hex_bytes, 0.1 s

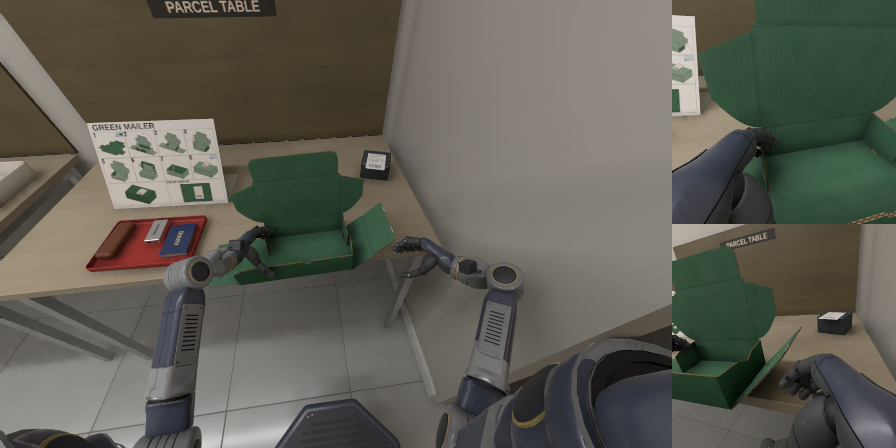R 179 552 374, -75 66 7, -11 -23 97, 60, tips 15 9 124, 21 85 126, 4 84 125, -12 85 122, -28 87 109. L -183 560 409, 60 77 21, 22 10 -97, 96, tips 14 24 116, 21 -118 117, 5 -118 118, -15 -117 115, -29 -116 94. Base. Head -6 47. Camera 1449, 0 73 68, 100 0 0

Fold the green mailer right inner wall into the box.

8438868288237F17C45EB8008008008008008008008008008008008008008008008077F4807800800800000800800800800800800800800800800800800800800800800800800800800
